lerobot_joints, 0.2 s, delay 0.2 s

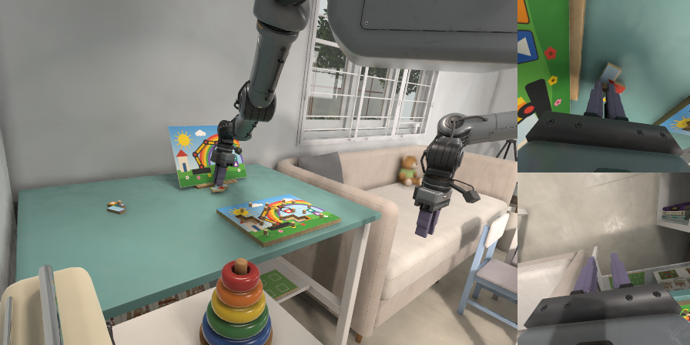R joints 47 35 -91 108 -73 -41 103, 290 -136 72, 0 0 -100, -81 59 0, 28. L joints 33 17 22 37 35 -77 89, 473 569 39, -16 9 -98, -49 -87 0, 10. Torso joints 518. Base. Camera -552 104 408, 92 27 -27, 30 -95 8
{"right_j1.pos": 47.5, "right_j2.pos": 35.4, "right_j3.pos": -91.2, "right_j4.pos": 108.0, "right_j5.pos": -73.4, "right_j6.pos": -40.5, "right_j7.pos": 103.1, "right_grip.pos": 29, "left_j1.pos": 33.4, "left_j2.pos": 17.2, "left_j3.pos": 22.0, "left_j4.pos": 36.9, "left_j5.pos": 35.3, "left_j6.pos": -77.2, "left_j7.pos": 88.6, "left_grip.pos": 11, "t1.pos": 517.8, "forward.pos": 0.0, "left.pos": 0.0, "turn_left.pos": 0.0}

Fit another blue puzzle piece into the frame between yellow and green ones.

{"right_j1.pos": 47.5, "right_j2.pos": 35.4, "right_j3.pos": -91.2, "right_j4.pos": 108.1, "right_j5.pos": -73.4, "right_j6.pos": -40.5, "right_j7.pos": 103.1, "right_grip.pos": 29, "left_j1.pos": 16.0, "left_j2.pos": 15.6, "left_j3.pos": 14.2, "left_j4.pos": 67.2, "left_j5.pos": 40.7, "left_j6.pos": -92.2, "left_j7.pos": 77.7, "left_grip.pos": 0, "t1.pos": 517.5, "forward.pos": 0.1, "left.pos": 0.0, "turn_left.pos": 0.0}
